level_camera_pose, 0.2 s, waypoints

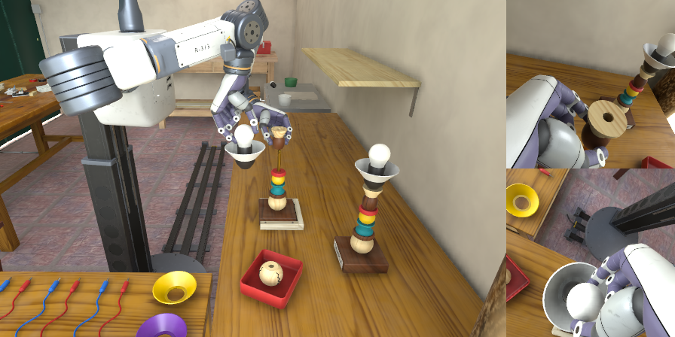R -20 265 711, 50 86 -9, -85 50 15, 25, tips 15 19 124, 15 72 125, 7 45 63, -10 43 56, -22 42 51. L 74 340 857, 12 58 -81, -98 -4 -17, 17, tips 14 -24 124, 15 -68 125, 7 -45 63, -10 -43 56, -22 -42 51. Base. Camera 588, 0 45 89, 100 -1 0
R495566428550586491415550515025t500500500i500500500m500500500r500500500l500500500 L519585464512558419402496483017t500500500i500500500m500500500r500500500l500500500 B500500500

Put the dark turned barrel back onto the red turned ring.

R495566428550586491415550515011t501515497i502485497l501498501 L520586463512558420402497483002t501485496i503514496m500501501l501501500 B500501500
